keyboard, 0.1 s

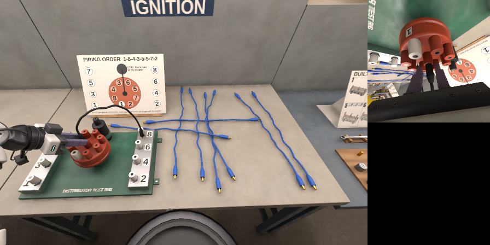R -366 470 354, 43 74 52, -78 2 62, 28. Base. Head -2 47. Camera 632, 0 73 68, 100 0 0

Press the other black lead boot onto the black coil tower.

> a6 r5 s6
